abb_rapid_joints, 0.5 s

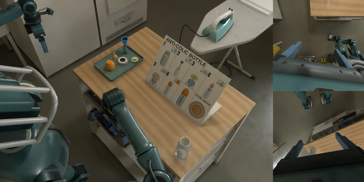R joints 95 20 -76 111 -80 103 -87, 351 -24 286, 0 0 -100, 0 100 0, 110. L joints 49 123 -38 107 115 -98 -5, 233 538 350, 0 0 -100, 0 -100 0, 110. Torso joints 435. Base. Camera 181 -495 1185, 29 53 -80, 88 -48 0
T_ROB_R: MoveAbsJ [95.2,19.8,-75.7,110.8,-79.5,103.1,-87.1], vmax, fine, tool0;
T_ROB_R: g_MoveTo 110.0;
T_ROB_L: MoveAbsJ [49.4,122.9,-38.3,106.5,114.6,-98.4,-4.9], vmax, fine, tool0;
T_ROB_L: g_MoveTo 110.0;
Set_torso [435.2];
Set_base [0.0,0.0,0.0];

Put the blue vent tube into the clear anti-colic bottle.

T_ROB_R: MoveAbsJ [95.2,19.7,-75.8,110.7,-79.6,103.1,-87.1], vmax, fine, tool0;
T_ROB_L: MoveAbsJ [49.3,122.8,-38.3,106.4,114.5,-98.4,-4.9], vmax, fine, tool0;
Set_base [14.6,42.0,-1.3];
